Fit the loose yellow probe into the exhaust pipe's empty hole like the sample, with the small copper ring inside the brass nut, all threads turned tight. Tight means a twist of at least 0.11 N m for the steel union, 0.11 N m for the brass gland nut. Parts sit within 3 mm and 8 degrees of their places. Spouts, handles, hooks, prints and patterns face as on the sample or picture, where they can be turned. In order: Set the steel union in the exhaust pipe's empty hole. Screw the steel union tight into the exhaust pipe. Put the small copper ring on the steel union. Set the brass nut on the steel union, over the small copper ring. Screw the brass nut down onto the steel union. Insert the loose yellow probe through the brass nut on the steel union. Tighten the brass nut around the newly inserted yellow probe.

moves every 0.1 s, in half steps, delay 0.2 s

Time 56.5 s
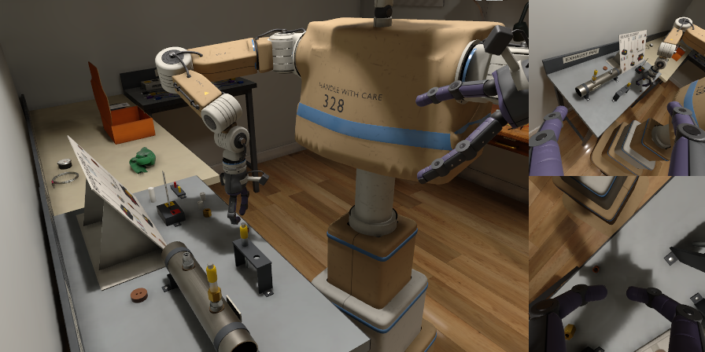C526 R475651490500600499474500404021t500481630i500519630e439554520 L550553379429556543525464590126t500575646i500426647e643542370

R509510521
hold
hold
hold
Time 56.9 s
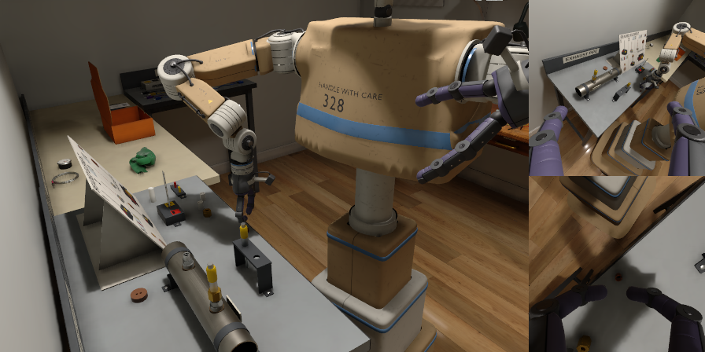C526 R478656498500600500474500404021t500481630i500519630e439560525 L550553379429556542525464590126t500575646i500426647e643542370

hold
hold
R500498500
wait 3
R497512501
R496528500
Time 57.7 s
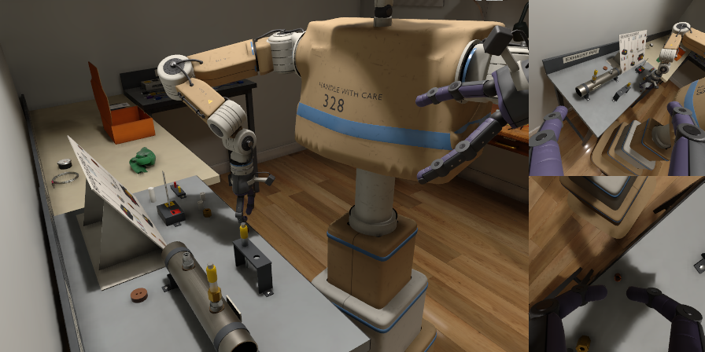C526 R478656497501600500474500404021t500481630i500519630e439560524 L550553379429556542525464590126t500575646i500426647e643542370

R497542501
R499548502499500502500
R501540503
R501524503
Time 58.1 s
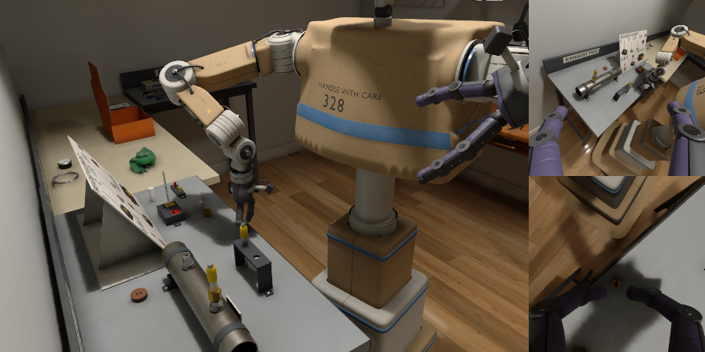C526 R477663497500600500474500404021t500481630i500519630e440564525 L550553379429556542525464590126t500575646i500426647e643542370

R501510503
hold
R501500503500500500500t500499501i500500501
hold
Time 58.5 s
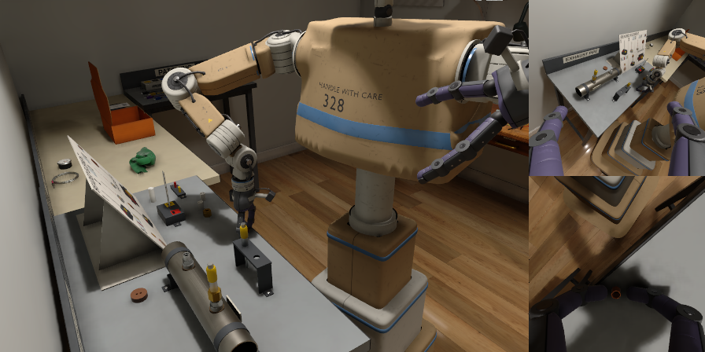C526 R477667497500600500474500404021t500481629i500519630e441569525 L550553379429556542525464590126t500575646i500426647e643542370

Rt500504501i500496501
R500500504
Ri500496501
Rt500503501i500496501
Ri500496501
Rt500503501i500496501
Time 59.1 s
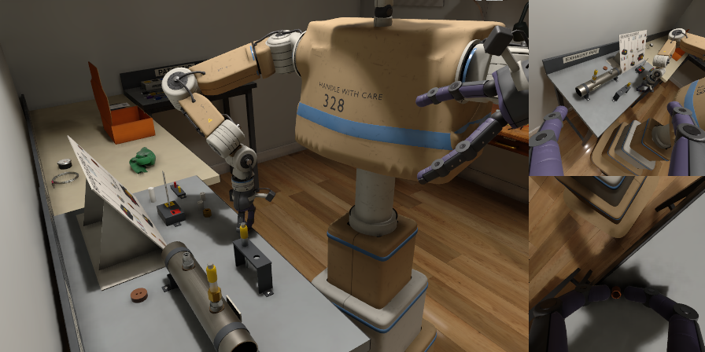C526 R477667497500600500474500403014t500485629i500515630e441568525 L550553379429556542525464590126t500575646i500426647e643542370

Rt500503500i500495500
Rt500499500i500499500
Rt500500499i500497498
Rt500501498i500496497
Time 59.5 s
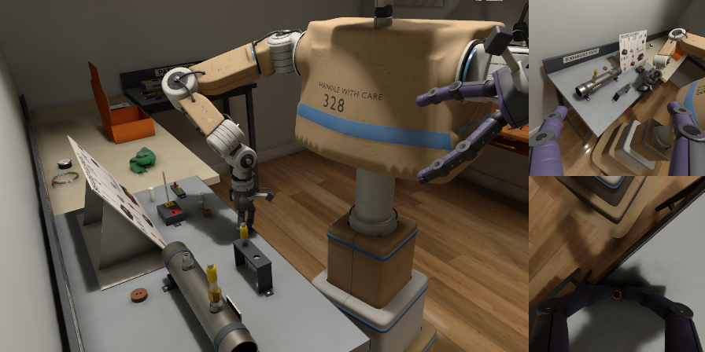C526 R477667497500600500474500403008t500487630i500512631e441568525 L550553379429556542525464590126t500575646i500426647e643542370

Rt500503499i500495498
Ri500496499
R498492504t500502500
R499482502
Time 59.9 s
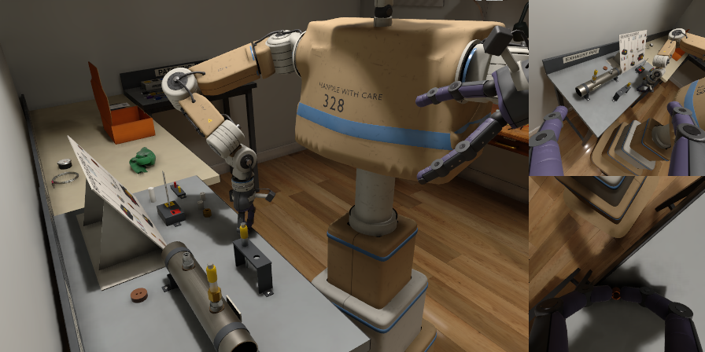C526 R477667497500600500474500403007t500487629i500511629e441569525 L550553379429556543525464590126t500575646i500426647e643542370

R500462500
R498444495i500498499
R489428478e493442480
R482422458
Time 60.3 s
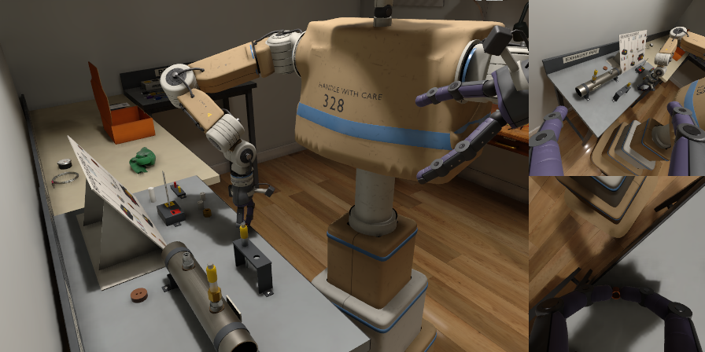C526 R477662497500600500474500403007t500487629i500511630e440566525 L549553379429556542525464590126t500575646i500426647e643542370

R474428440i500497499
R468436425i500496498
R465446417i500496499
R465454415i500497499
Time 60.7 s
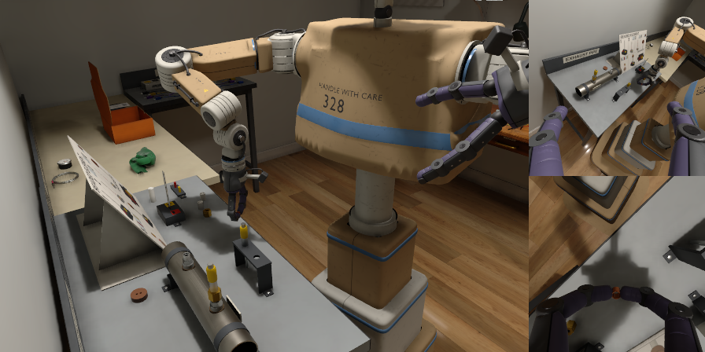C526 R472647486500600500474500403007t500487629i500511630e439554520 L550553379429556542525464590126t500575646i500426647e643542370

R463460414
R464464412e522462443
R464470412e531456435
R460472410
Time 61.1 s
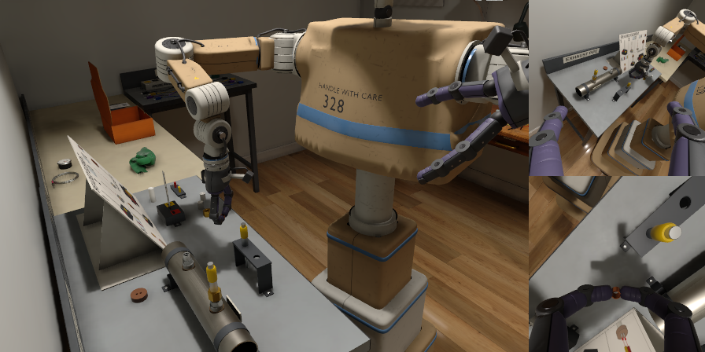C526 R464638467500600500474500404007t500487629i500511631e441546511 L550553379429556542525464590126t500575646i500426647e643542370

R460474410
R462474411
R462478415
R466482424i500496498
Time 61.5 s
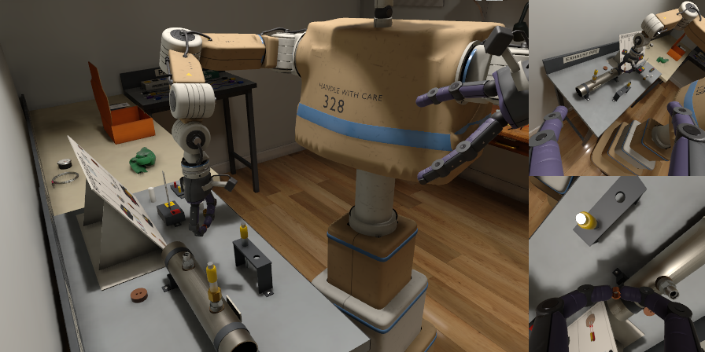C526 R456632447501600500474501403007t500487629i500511631e448540497 L550553379429556542525464590126t500575646i500426647e643542370

R475486445
R482488465t500503499i500495497
R490494485i500496498
Rt500502500i500497499
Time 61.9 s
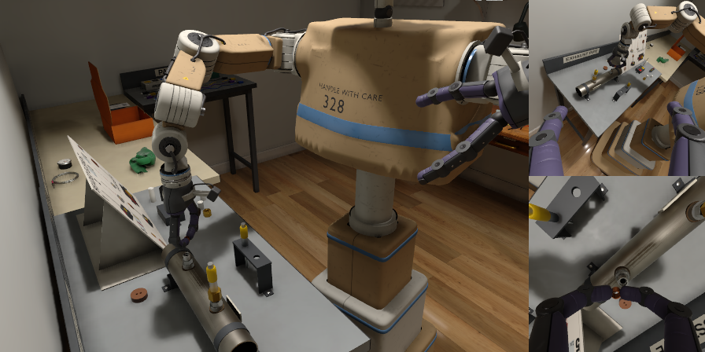C526 R449629432501600500474501403007t500487629i500511630e459540483 L550553378429556542525464590126t500575646i500426647e643542370

hold
hold
hold
hold
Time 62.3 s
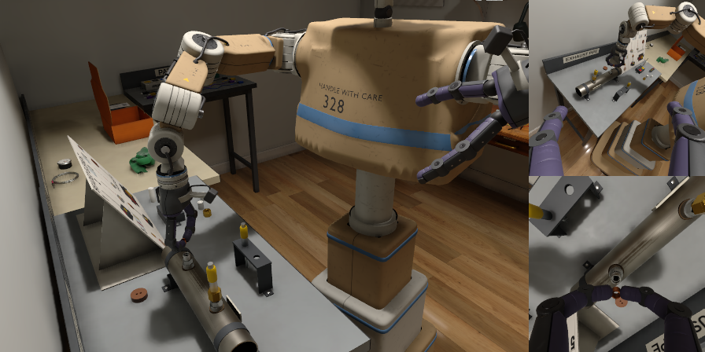C526 R449629430500600500474500403007t500487630i500511631e461541481 L550553379429556542525464590126t500575646i500426647e643542370

R502496505
R502496508
hold
hold
hold
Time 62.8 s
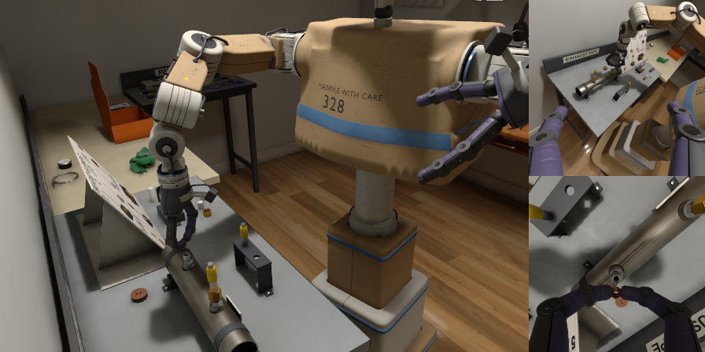C526 R449628431500600500474500403007t500487630i500511631e461541481 L550553379429556542525464590126t500575646i500426647e643542370

R501510503
R501522503
R500526504
R502524505
R502518505
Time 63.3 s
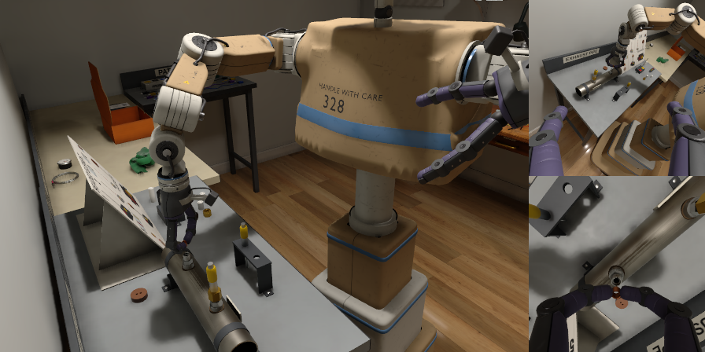C526 R449631430500600500474500403007t500487630i500511631e461542481 L550553379429556542525464590126t500575646i500426647e643542370

R501512503
R501506503
hold
hold
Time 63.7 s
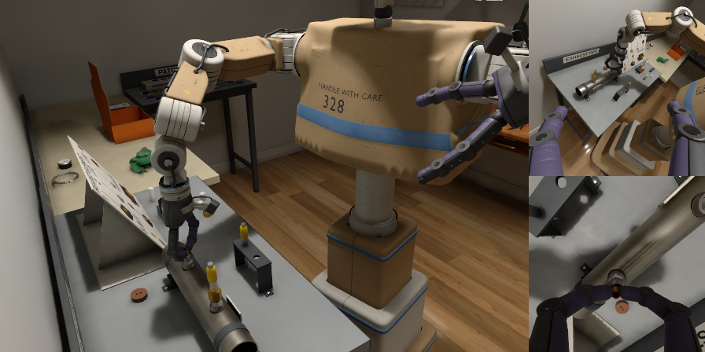C526 R449635431500600500474500403007t500487630i500511631e461545480 L550553379429556542525464590126t500575646i500426647e643542370

Rt500501499i500498499
Rt500499500i500499500
Rt500498500i500502500
Rt500496500i500505500
Rt500493501i500509500
